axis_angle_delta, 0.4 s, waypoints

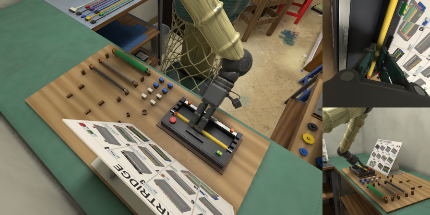R 700 274 65, 70 -10 -71, 70 -10 71, 13. Camera 986 290 585, -45 -26 -85, -51 86 1

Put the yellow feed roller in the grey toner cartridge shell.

position: 0.0 0.0 -0.8; gripper: 0.8
